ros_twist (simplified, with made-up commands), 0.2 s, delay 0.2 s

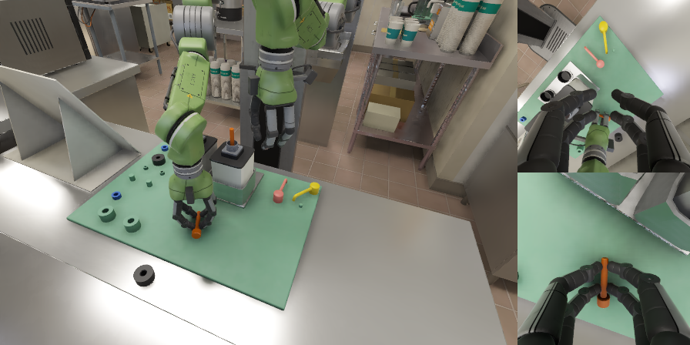R 607 -33 848, 3 2 -100, -40 92 0, 5, tips 19 -9 146, 18 12 147, -18 10 147, -18 -11 146. L 511 114 1053, 0 0 -100, 79 61 0, 21, tips 18 18 147, 18 -18 146, -18 -18 147, -18 18 147. Base. Camera 978 198 1353, -75 -17 -64, -25 97 4

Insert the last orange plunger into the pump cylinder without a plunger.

right_twist: {linear: {x: -0.001, y: -0.002, z: 0.024}, angular: {x: 0.00, y: 0.00, z: 0.00}}
right_gripper: {position: 0.000}
right_thumb: {thumb_x: -0.005, thumb_y: -0.009, thumb_z: 0.004}
right_index: {index_x: 0.000, index_y: 0.019, index_z: 0.009}
right_middle: {middle_x: 0.000, middle_y: 0.016, middle_z: 0.007}
right_ring: {ring_x: 0.000, ring_y: -0.016, ring_z: 0.011}
left_twist: {linear: {x: 0.000, y: 0.000, z: 0.000}, angular: {x: 0.00, y: 0.00, z: 0.00}}
left_gripper: {position: 0.021}
left_thumb: {thumb_x: 0.000, thumb_y: 0.000, thumb_z: 0.000}
left_index: {index_x: 0.000, index_y: 0.000, index_z: 0.000}
left_middle: {middle_x: 0.000, middle_y: 0.000, middle_z: 0.000}
left_ring: {ring_x: 0.000, ring_y: 0.000, ring_z: 0.000}
cmd_vel: {linear: {x: 0.000, y: 0.000}, angular: {z: 0.00}}
